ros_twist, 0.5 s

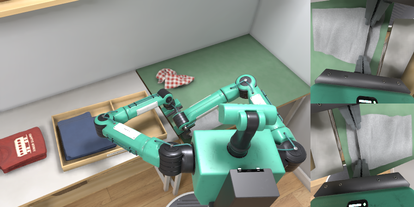R 425 114 807, 32 -27 -91, 38 -84 39, 2. L 527 156 806, -1 -43 -90, -37 84 -39, 2. Base. Camera -506 367 2166, 64 -4 -76, -4 -100 3

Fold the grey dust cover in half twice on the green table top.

right_twist: {linear: {x: -0.003, y: 0.003, z: -0.012}, angular: {x: -0.07, y: -0.04, z: 0.00}}
right_gripper: {position: 0.002}
left_twist: {linear: {x: -0.007, y: 0.013, z: -0.010}, angular: {x: -0.03, y: -0.01, z: 0.00}}
left_gripper: {position: 0.002}
cmd_vel: {linear: {x: 0.000, y: 0.000}, angular: {z: 0.000}}
